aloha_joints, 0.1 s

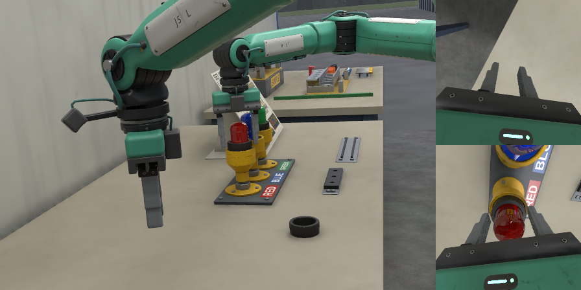R joints 97 38 -96 92 -84 88 -56, 635 -195 139, 0 1 -100, -95 -33 0, 67. L joints -42 134 28 94 121 -68 45, 603 406 181, 0 0 -100, 36 -93 0, 34. Torso joints 583. Base. Camera 297 1076 442, 29 -93 -23, -96 -28 -8
[-0.740, 2.340, 0.495, 1.641, 2.119, -1.184, 0.791, 0.31, 1.690, 0.666, -1.674, 1.604, -1.474, 1.533, -0.972, 0.61, 0.583, 0.000, 0.000, 0.000]

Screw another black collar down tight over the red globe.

[-0.741, 2.340, 0.495, 1.640, 2.119, -1.184, 0.791, 0.31, 1.690, 0.664, -1.674, 1.600, -1.474, 1.535, -0.975, 0.48, 0.583, 0.000, 0.000, 0.000]
